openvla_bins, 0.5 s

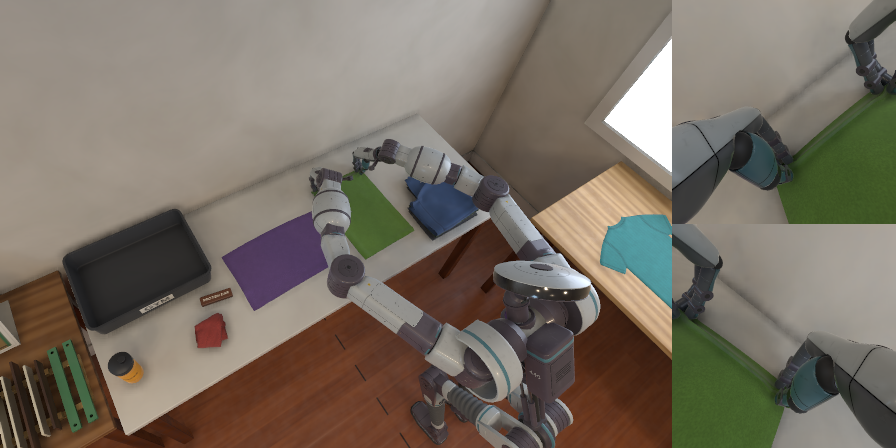R 111 -257 1995, -10 52 85, -66 -67 33, 0, tips 21 45 154, 30 66 156, 5 63 156. L -78 -159 1913, -10 52 85, 43 79 -43, 2, tips 21 -45 154, 30 -68 156, 5 -65 156. Base. Camera 1546, 8 -54 -84

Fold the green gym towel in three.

128 128 128 128 128 128 0 131 148 119 127 114 122 129 121 124 128 128 128 128 128 128 0 130 109 120 127 141 122 129 135 124 128 128 128
